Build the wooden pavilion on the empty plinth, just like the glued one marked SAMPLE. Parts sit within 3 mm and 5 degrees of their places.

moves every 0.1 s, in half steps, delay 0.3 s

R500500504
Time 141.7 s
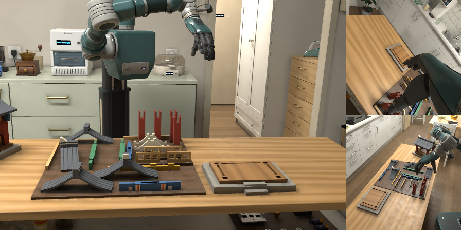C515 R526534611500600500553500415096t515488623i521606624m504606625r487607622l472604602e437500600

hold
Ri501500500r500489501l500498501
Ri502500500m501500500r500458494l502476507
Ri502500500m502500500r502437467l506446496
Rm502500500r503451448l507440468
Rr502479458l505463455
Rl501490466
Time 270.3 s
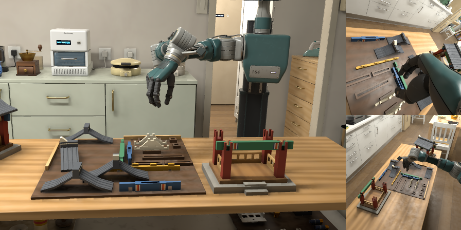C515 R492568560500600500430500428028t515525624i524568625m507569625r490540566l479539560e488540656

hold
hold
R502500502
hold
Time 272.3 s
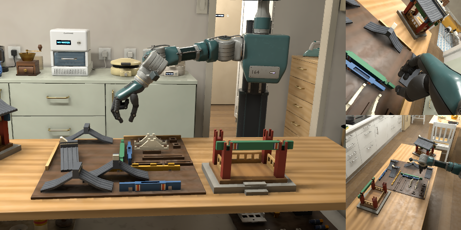C515 R458591583500600500402500479021t515529625i524565625m506565625r490540566l479539559e480546672

R502508504500502500500
hold
hold
R502520500496500498500
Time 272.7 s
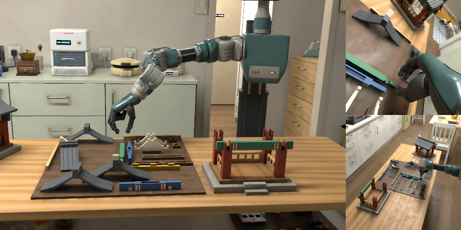C515 R455602584500600500401500487022t515528625i524565625m506565626r490540566l478539559e480548672

R502542498494500496500
R500550500
R502538500
R502520502
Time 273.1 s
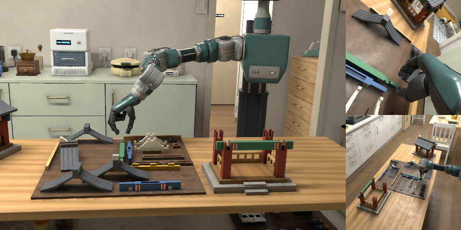C515 R456603584501600499401500488022t515528625i524565625m506565626r490540566l478539559e480549672

hold
hold
hold
Rt500504500i500498500m500497500
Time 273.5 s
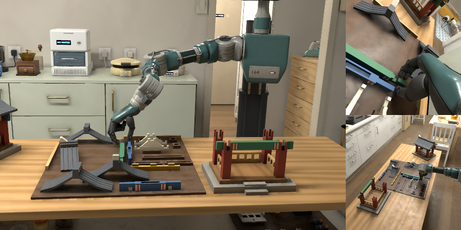C515 R455611584502600498401502488022t515528625i524565625m506565626r490540566l478539559e481552672

Rt500506500i500495500m500495500
Rm500494500
Rt500505500i500495500m500494500
Rt500505500i500495500m500494500
Rt500505500i500495500m500494500
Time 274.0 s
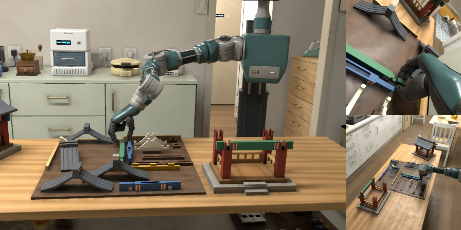C515 R455611584502600498401502488017t515531625i524563625m506563626r490540566l478539559e481552672

Rt500500499i500495500m500499499
Rt500507498i499498499m500496498
Rt502519493i498494497m499492495r500500498l501500498
Rt503528489i498489495m499488494r500500497
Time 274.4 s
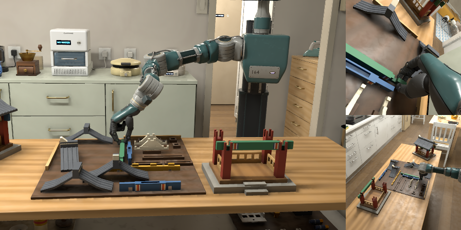C515 R455611584502600498401502488007t515535625i524557626m506557626r490540566l478539559e481552672

R502496502t503529487i498487495m499486493r500500497l501500497
R502482500r500500497
R498470498r500500497l500500498
R485480491t503527488i497487494r500500497l500500498
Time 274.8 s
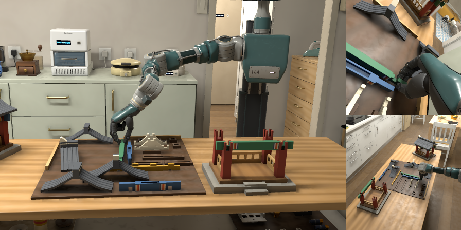C515 R455611584502600498401502488005t515537624i523557625m506556625r490540564l479539558e481552672

R475500486r500500497l500500498
R481516489
R494520496r500501497l500501498
R502514502
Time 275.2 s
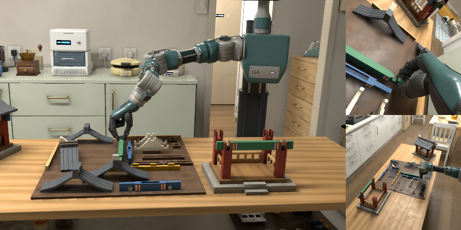C515 R454608583502600498401502488004t515537624i524556625m507556625r490540561l479540555e481551671

hold
Rr499501499l500501499
hold
hold
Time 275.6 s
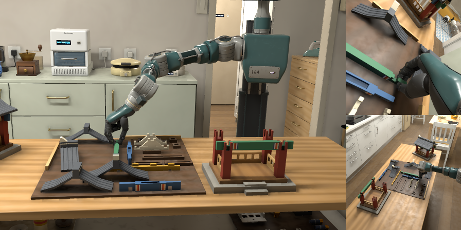C515 R451611581502600498401502488004t515537624i524556625m507556625r490541558l479540553e482552669

Rr500502499l500501499
Rt501514495i499493498m499493497r500501500
Rt499500500i500499500m500499500r500499500l500499500
Rt500499500i500501500m500501500l500499501
Rt500499500i500502500m500502500
Rt500499500i500502500m500502500
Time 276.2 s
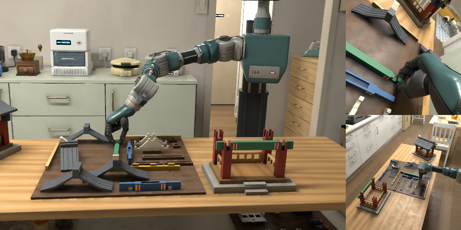C515 R451611581502600498401501488005t516537624i524557625m507556626r490543556l478542551e482552669

Rt500498500i500503500m500503500
Rt500495500i500506500m500506500r500500502l501500501
Ri500504500r500499506l501498505
Rm499503500r500500505l501499504
Rr500500503
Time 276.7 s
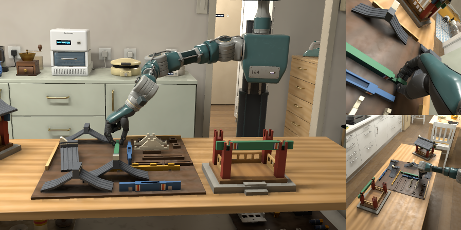C515 R451612581502600498401502488011t515534625i524559625m507559626r490541557l478541552e482553669

R502486502r500500502l500500502
R502466502r500500502
R508444496r500500502l500500502
R519430487502500502500r500500502e503474484
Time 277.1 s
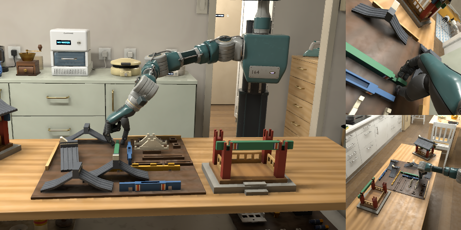C515 R451612581502600498401502488019t515530625i524563625m507564626r490541562l478540556e482553669

R531432476r500500502l501500501e510480467
R536446470504500504500e516486465
R530468474l501499501e516494469
hold
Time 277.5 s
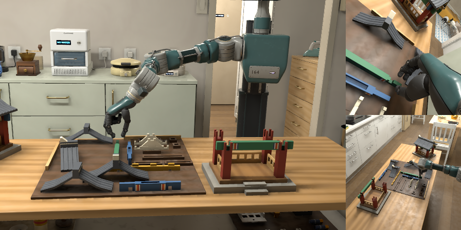C515 R453602580501600498401501488019t515529625i524563625m506564626r490541564l478540558e482549669

hold
hold
R504498502
B504497500
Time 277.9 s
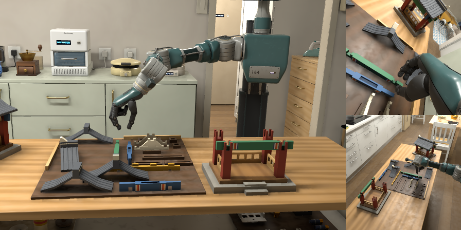C515 R458594575500600500401500488019t515529625i524563625m506564626r490541566l479539559e484547663

B513489500
B524480501
R496504498 B531475501
B528478501
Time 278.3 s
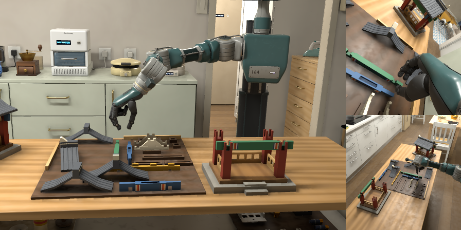C515 R458594575500600500401500488019t515529625i524563625m506564626r490541566l479539559e484547663

B516487500
hold
hold
hold
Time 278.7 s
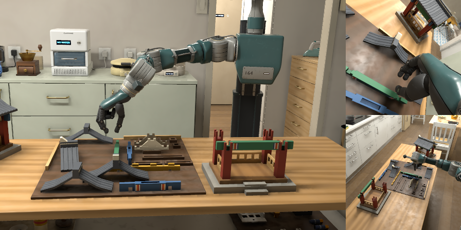C515 R447595564500600500401500488019t515529625i524563625m506564626r490541566l479539559e474547652

hold
hold
hold
hold
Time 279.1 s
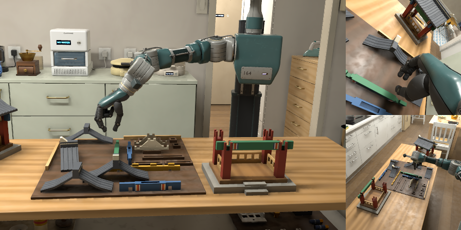C515 R447593564500600500401500488019t515529625i524563625m506564626r490541566l479539559e473547652

hold
R523508485t500498500i500503500m500502500
R540520467
R540530465
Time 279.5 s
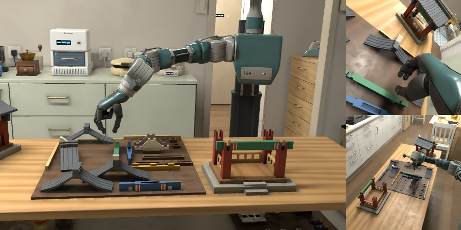C515 R447594564500600500401500488019t515529625i524563625m506564626r490541566l479539559e473547652

R527530478
R514520493
hold
hold
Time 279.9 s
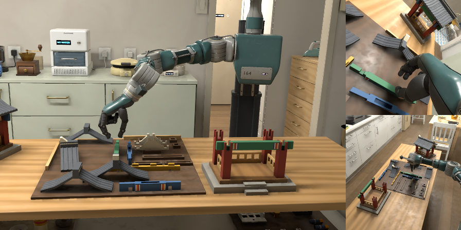C515 R453598558500600500401500488023t515528625i524566625m506566626r490541566l479539559e477549646

hold
R502522500498500498500
R502544500496502496500
R502550502
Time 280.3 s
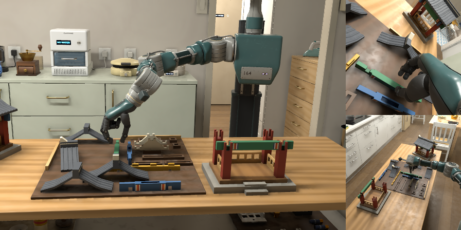C515 R454601557500600500401500488024t515528625i524566625m506566626r490541566l479539559e478550645

R502538502
R502522502498500500500
hold
hold
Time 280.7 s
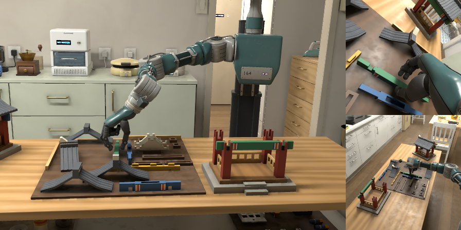C515 R454608557502600498401502489024t515528625i524566625m506566626r490541566l479539559e478553645

hold
Rt500507500i500495500m500494500
hold
Rt500506500i500495500m500494500
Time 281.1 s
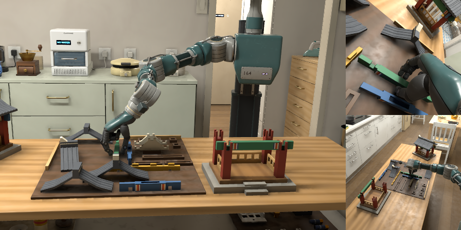C515 R454611557502600498401502489024t515528625i524566625m506566626r490541566l479539559e478555645

Rt500501500i500494500
Rm500499499
Rt500507498i499498499m500497498
Rt501513496i499498498m500495498r500500498l500501498
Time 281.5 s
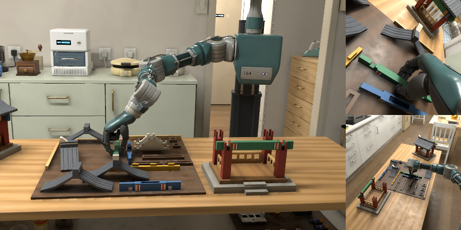C515 R454611557502600498401502489014t515533625i524562626m506561626r490541566l479539559e478555645

Rt502518494i498495497m500493497r500500497l500500497
R504488502i499493498m499492497r500500497l501500497
R504472502t501515495r500500497l501500498
R504450502500498500500r500500497l501501498
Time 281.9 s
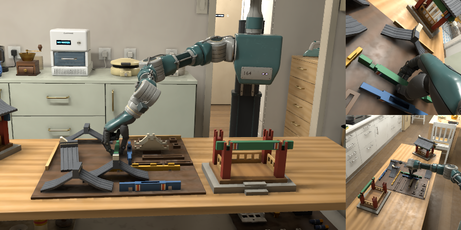C515 R454611557502600498401502489012t515534625i524561625m507560626r490541565l479539558e478555645

R506432502500496500500l500500498e492472503
R518420499500488500500r500500497l500500498e490466503
R534416496500476502500
R548422491500468502500i498493497r500501497l500501498
